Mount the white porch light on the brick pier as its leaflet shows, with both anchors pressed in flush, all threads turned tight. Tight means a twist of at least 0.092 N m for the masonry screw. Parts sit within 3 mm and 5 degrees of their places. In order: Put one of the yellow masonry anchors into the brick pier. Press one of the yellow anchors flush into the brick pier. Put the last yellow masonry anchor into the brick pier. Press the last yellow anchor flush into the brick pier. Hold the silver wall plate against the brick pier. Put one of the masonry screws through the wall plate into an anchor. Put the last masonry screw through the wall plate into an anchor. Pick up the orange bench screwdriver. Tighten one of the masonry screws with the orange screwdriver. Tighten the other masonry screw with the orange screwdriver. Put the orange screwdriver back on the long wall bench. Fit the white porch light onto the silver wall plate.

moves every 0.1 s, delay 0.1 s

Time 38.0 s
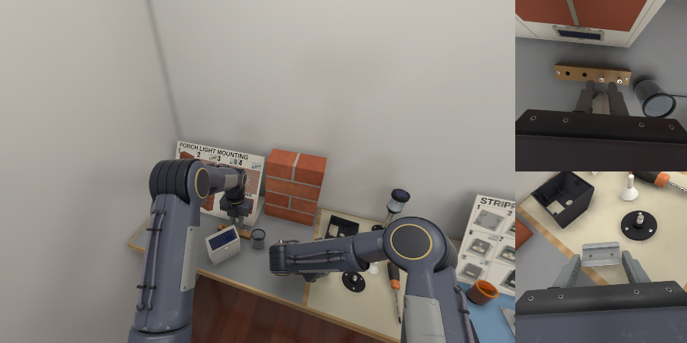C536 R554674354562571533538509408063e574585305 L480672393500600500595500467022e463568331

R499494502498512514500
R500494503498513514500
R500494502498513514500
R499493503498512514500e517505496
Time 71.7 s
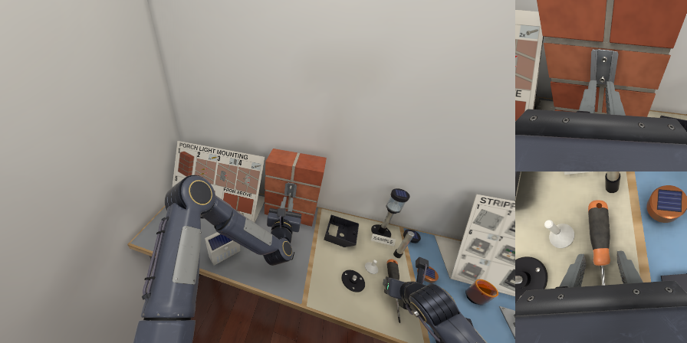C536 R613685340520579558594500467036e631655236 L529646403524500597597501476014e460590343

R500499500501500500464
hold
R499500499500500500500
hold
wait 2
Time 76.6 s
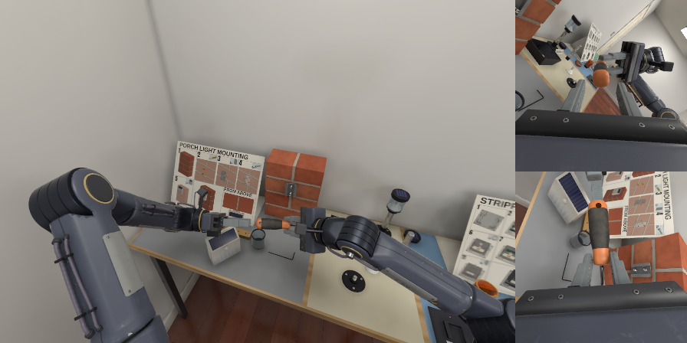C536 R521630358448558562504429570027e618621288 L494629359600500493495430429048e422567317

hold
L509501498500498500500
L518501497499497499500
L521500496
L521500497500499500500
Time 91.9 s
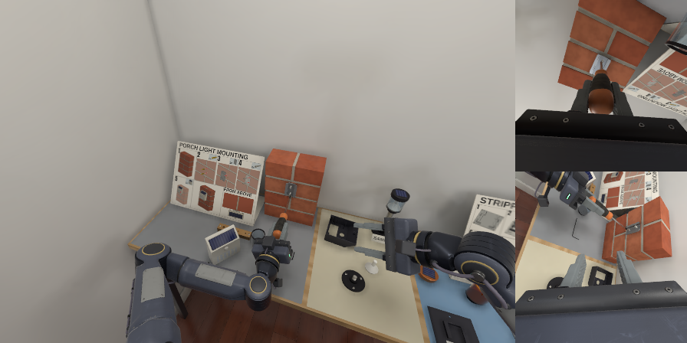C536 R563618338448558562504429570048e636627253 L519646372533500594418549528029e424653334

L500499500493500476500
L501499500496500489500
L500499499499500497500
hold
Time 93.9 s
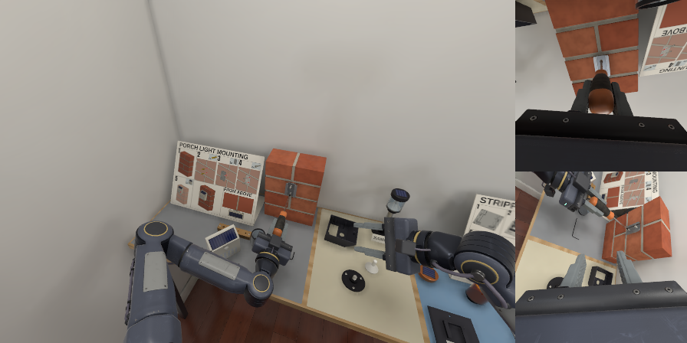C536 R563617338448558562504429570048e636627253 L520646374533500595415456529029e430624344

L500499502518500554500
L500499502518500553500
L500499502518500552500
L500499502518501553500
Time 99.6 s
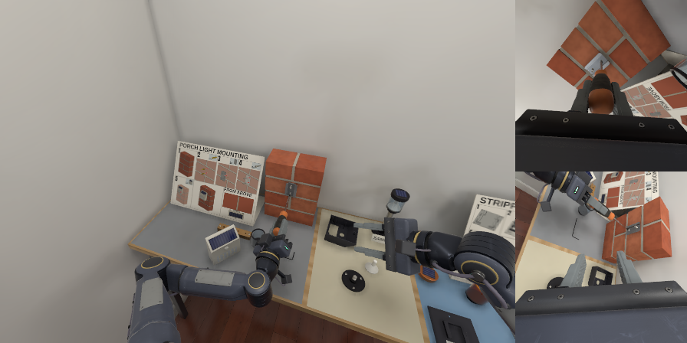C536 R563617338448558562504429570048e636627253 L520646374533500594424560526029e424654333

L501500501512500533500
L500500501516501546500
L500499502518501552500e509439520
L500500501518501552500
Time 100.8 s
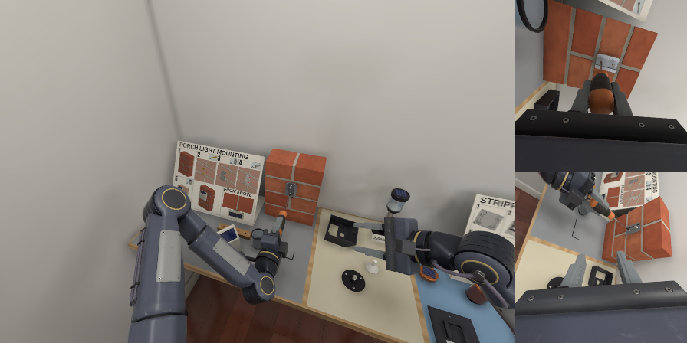C536 R563617338448558562504429570048e636627253 L520646375532500595503400499029e448594344

L501499501518500554500
L500499502518501553500
L500499502518501552500
L500499502518501553500
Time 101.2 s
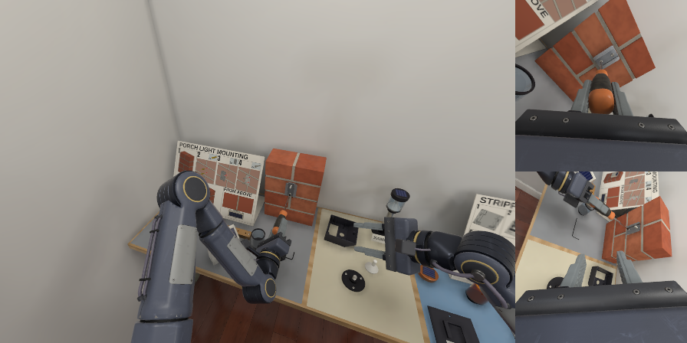C536 R563617338448558562504429570048e636627253 L520646375532500595573436475029e463581340

L500499502518500552500
L500499502518501553500
L500499502518500554500
L501499501518500553500e530486483
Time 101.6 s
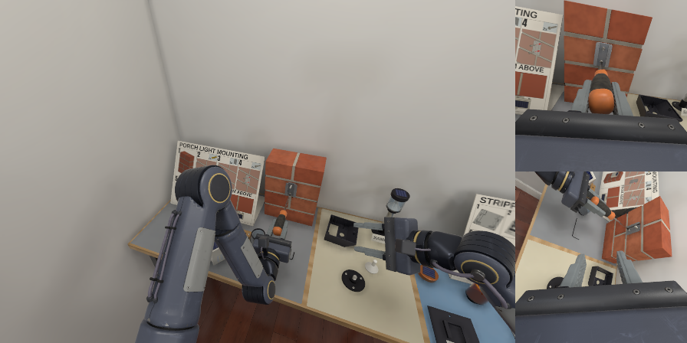C536 R563617338448558562504429570048e636627253 L520646375532500595594514468029e477573333

L500499502518500554500
L500499502517501550500
L500499502511501531500
hold
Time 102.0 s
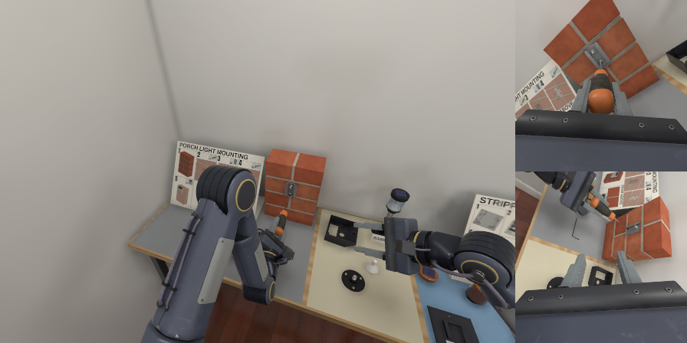C536 R563617338448558562504429570048e636627253 L520646375533500595557579480029e488569326

hold
hold
L499499497498500495500
L498499493495500487500
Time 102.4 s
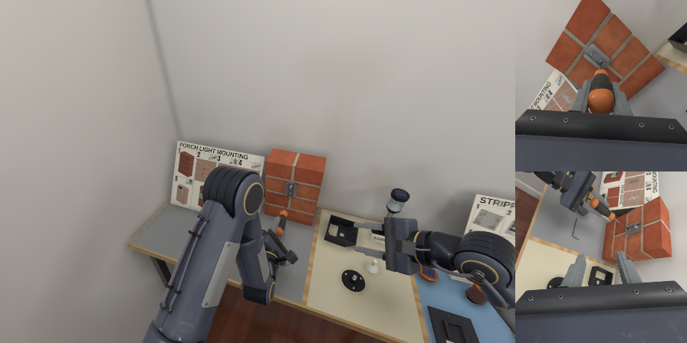C536 R563617338448558562504429570048e636627253 L520646375532500595555581481029e488569326

L497499493490501471500
L498498497485500455500
L498499499482500448500
L499499500483500448500e466515520
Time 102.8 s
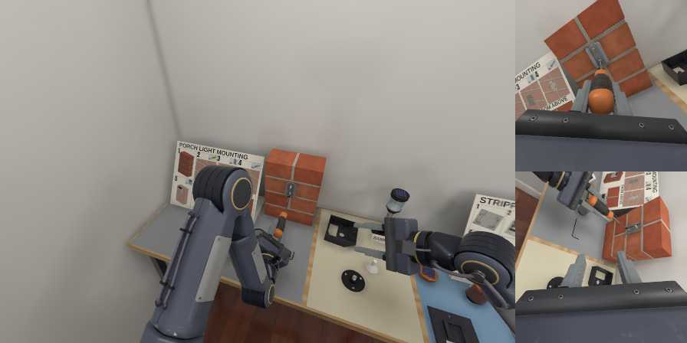C536 R563617338448558562504429570048e636627253 L519646373532500595587540470029e478572332

L499499499483500447500
L499499499482500447500
L499499499482501448500
L499499499483501448500
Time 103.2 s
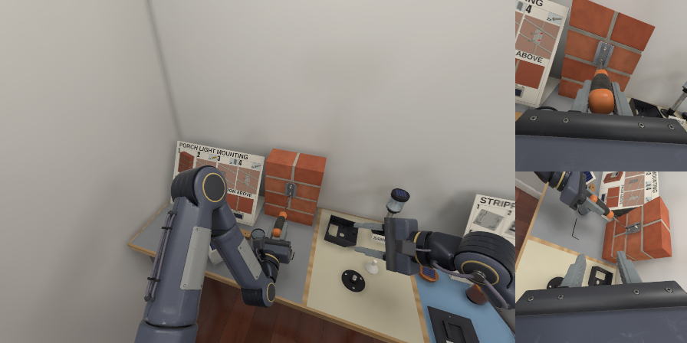C536 R563617338448558562504429570048e636627253 L519646373532501595586458471029e464580339

L499500499483500448500
L499500500482500447500
L500499500483500449500e466532510
L500499499483500448500
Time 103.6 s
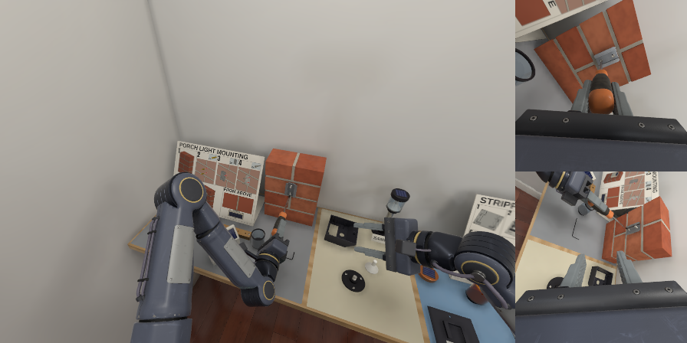C536 R563617338448558562504429570048e636627253 L519646373532501595529405491029e450592344

L499499499482500447500
L499499499482501447500
L500499499483500449500
L500499499483500449500
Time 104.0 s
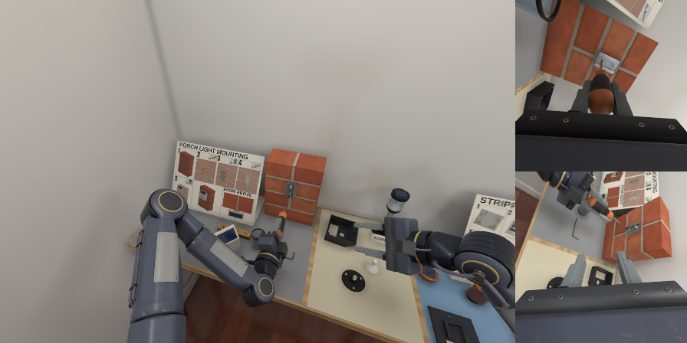C536 R563617338448558562504429570048e636627253 L519646373533501595452414518029e436610345

L499499499483500448500
L499499499483500447500
L500499499483500448500
L500500499482500448500
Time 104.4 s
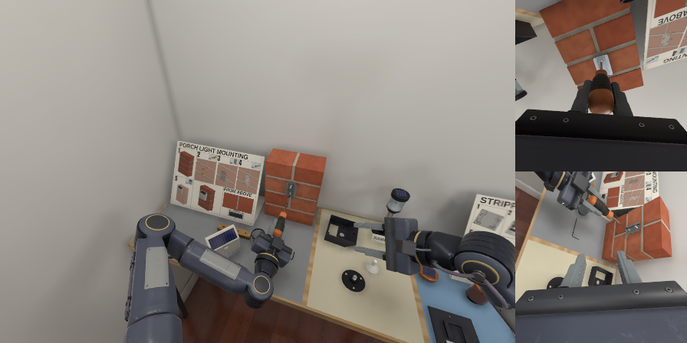C536 R563617338448558562504429570048e636627253 L519646373533501595408479532029e427633341

L499500499482500448500
L499499499483500450500
L500499500488500462500
L500499500492500476500
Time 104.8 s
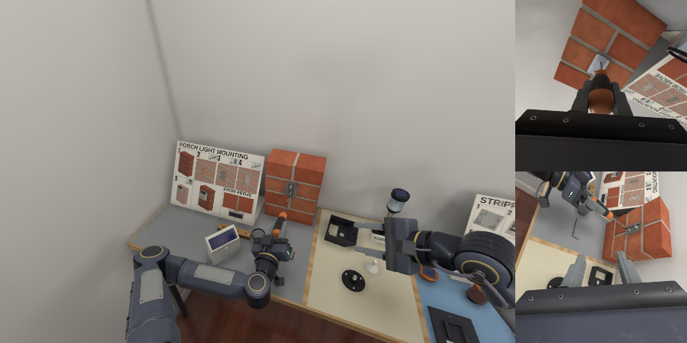C536 R563617338448558562504429570048e636627253 L519646373533501594421556527029e424655332

L500499500497500489500
hold
hold
L500499499500500500500
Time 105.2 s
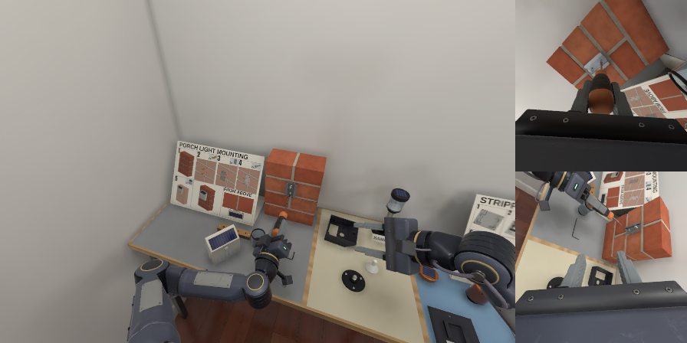C536 R563617338448558562504429570048e636627253 L519646373533500594431568524029e424659331

hold
L501499502
L502499506
L501499505502500505500
L500499501504500510500
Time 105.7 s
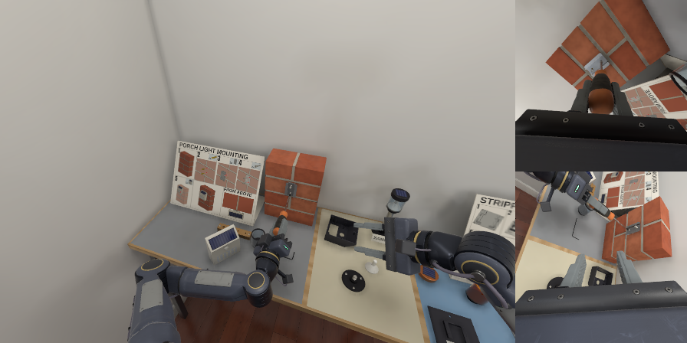C536 R563617338448558562504429570048e636627253 L520646375532500595430568524029e425658332

L500499501505500515500e499479510
L500499502507500520500
L500499502512501533500
L500500502517501546500
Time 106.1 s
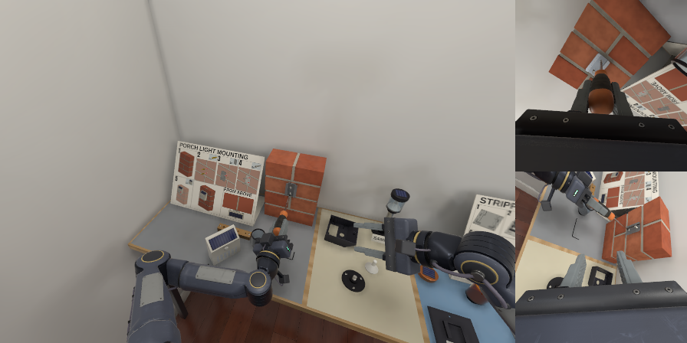C536 R563618338448558562504429570048e636627253 L520646375532501595415544529029e425646337

L500499501518500551500
L500499501518500552500
L500499502519501554500
L500499502519501553500
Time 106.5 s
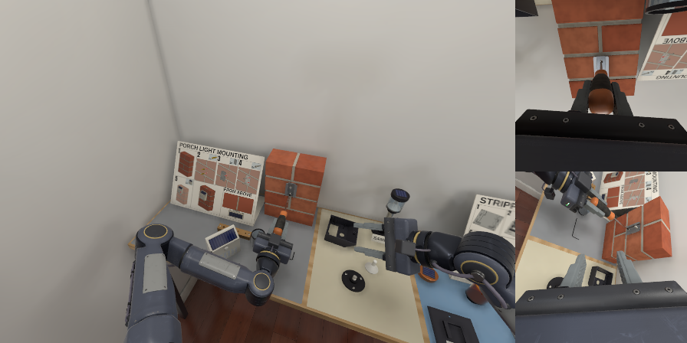C536 R563618338448558562504429570048e636627253 L520646375532501595411466530029e430623344

L500499502519501554500
L500499502518501552500
L500499502519501553500
L500499501519501554500
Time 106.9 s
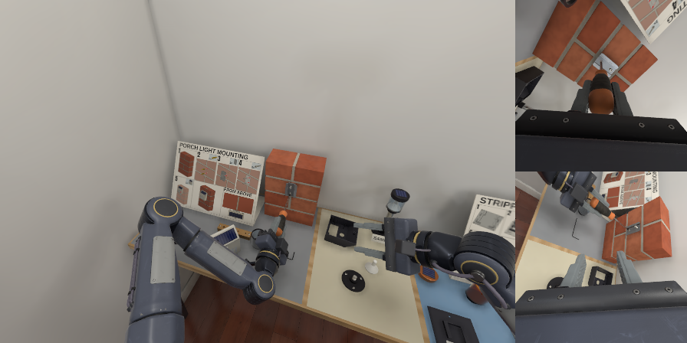C536 R563618338448558562504429570048e636627253 L520646375532500595464407513029e441602345

L501499501519500554500
L501499501519501553500
L500498502518501553500
L500498502518501553500
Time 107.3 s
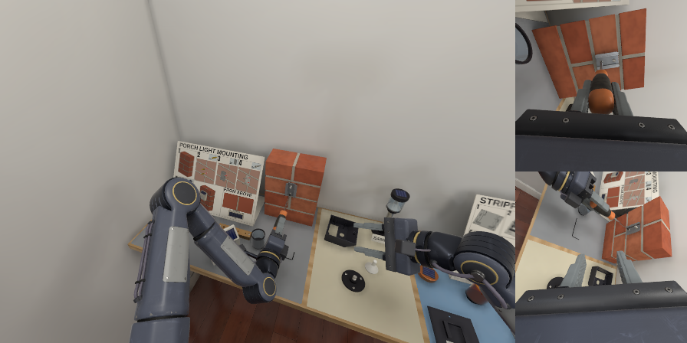C536 R563618338448558562504429570048e636627253 L520646375532500595541410486029e455587342

L500499501519501554500
L501499501519501553500
L501499501518501552500
L500499501518501553500
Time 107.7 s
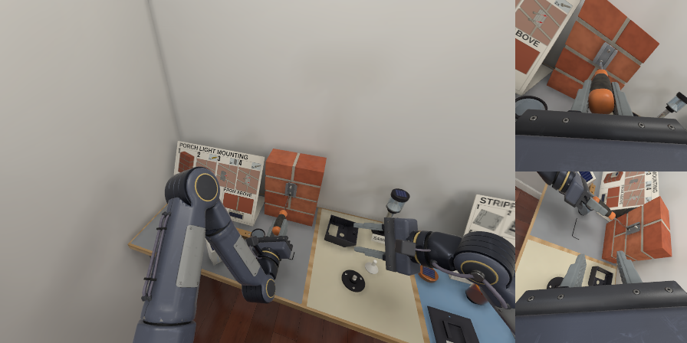C536 R563618338448558562504429570048e636627253 L520646375532500595591473469029e470576336

L500499502518501553500
L501499501518501553500
L501499501518500553500e530489482
L500499501517500550500
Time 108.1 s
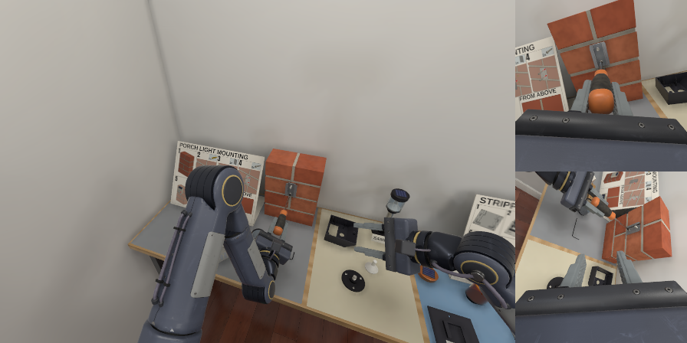C536 R563618338448558562504429570048e636627253 L520646375532500595580553473029e484570329

L500499502511501531500
hold
hold
hold
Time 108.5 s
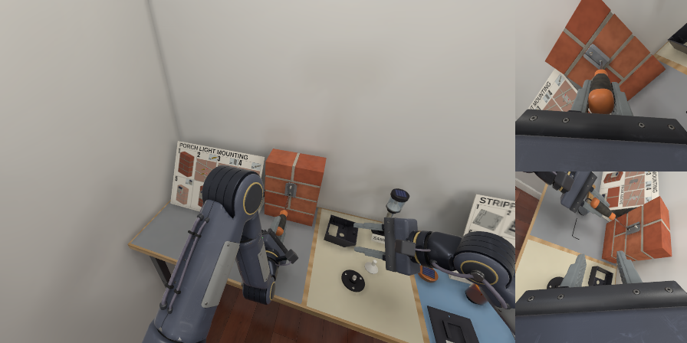C536 R563618338448558562504429570048e636627253 L520646375532500595555582481029e488569326

L499499497498501495500
L498499493495501487500
L498499493490501471500
L497499497485500455500
